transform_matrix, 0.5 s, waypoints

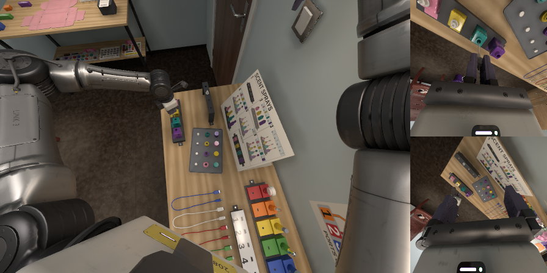R 641 44 591, 22 10 -97, 0 -99 -10, 94. L 473 315 183, 0 0 -100, -55 -84 0, 11. Base. Head 24 69. Camera 211 23 750, 33 15 -93, 40 -91 0
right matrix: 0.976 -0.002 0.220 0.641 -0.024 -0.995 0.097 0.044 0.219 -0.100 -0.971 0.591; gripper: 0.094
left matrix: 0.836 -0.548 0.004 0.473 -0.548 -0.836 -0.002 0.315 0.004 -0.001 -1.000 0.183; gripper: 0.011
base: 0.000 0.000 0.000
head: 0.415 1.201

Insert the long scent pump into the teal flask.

right matrix: 0.976 -0.002 0.220 0.640 -0.023 -0.995 0.097 0.044 0.219 -0.100 -0.971 0.591
left matrix: 0.837 -0.547 0.004 0.472 -0.547 -0.837 -0.002 0.315 0.005 -0.001 -1.000 0.136; gripper: 0.000
